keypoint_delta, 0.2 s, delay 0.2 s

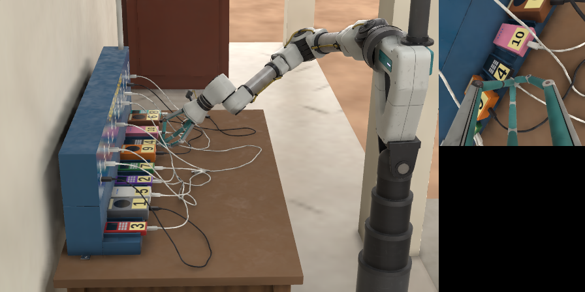R -192 995 2289, -69 72 11, 73 69 2, 3, tips 0 0 196, 10 7 199, -9 8 199. Base. Camera 1052, 0 40 91, 100 0 0

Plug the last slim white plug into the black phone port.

R491500499493492499506505500t500500500i470491487m528490487 B500500500
